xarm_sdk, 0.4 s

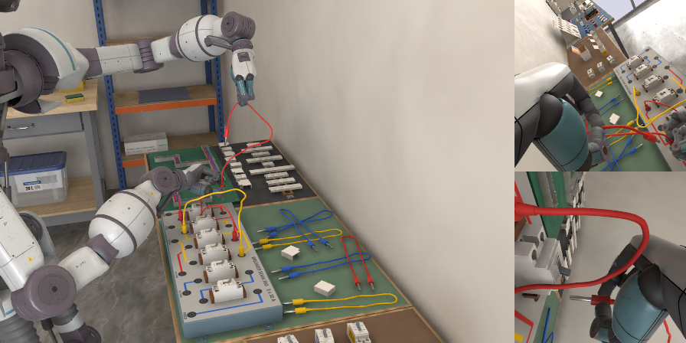R 501 345 134, 84 35 -41, -29 93 22, 0, tips 23 43 132, 27 70 135, 9 55 79. L 553 402 384, 2 -3 -100, -47 88 -4, 0, tips 24 -49 132, 29 -62 134, 9 -56 78. Base. Camera 1005 -1167 843, -24 89 -38, 97 24 -4
right.set_servo_cartesian([500.8, 344.6, 134.4, 152.4, 62.2, 172.3])
right.set_gripper_position(0)
right.move_thumb(23.2, 43.4, 131.9)
right.move_index(27.2, 70.1, 134.7)
right.move_middle(8.9, 55.2, 78.7)
left.set_servo_cartesian([553.4, 402.4, 384.5, -178.0, 0.0, -151.7])
left.set_gripper_position(0)
left.move_thumb(24.1, -49.3, 132.1)
left.move_index(28.5, -62.4, 133.7)
left.move_middle(8.9, -56.0, 78.5)
base.move(0.0, 0.0, 0.0)

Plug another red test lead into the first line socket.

right.set_servo_cartesian([500.6, 344.6, 110.6, 152.4, 62.2, 172.3])
right.move_thumb(27.1, 64.0, 121.7)
right.move_index(31.3, 50.4, 123.0)
right.move_middle(8.9, 55.2, 78.6)
left.set_servo_cartesian([553.3, 403.4, 377.5, -177.9, 0.0, -151.7])
left.move_thumb(27.4, -69.6, 120.2)
left.move_index(32.8, -43.4, 119.7)
left.move_middle(9.0, -55.2, 79.2)
base.move(-0.2, -0.1, 0.0)
